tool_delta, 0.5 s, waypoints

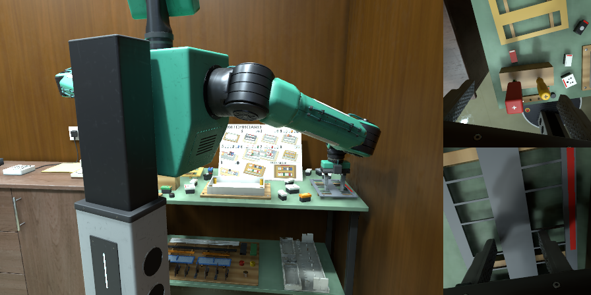R 481 436 1244, 0 100 0, 100 0 -10, 56. L -312 114 1458, 0 100 0, 89 0 -46, 110. Base. Camera 459, 0 20 98, 100 2 0

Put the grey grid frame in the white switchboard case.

R500500497500500500462 L500500500500500500500 B500500500
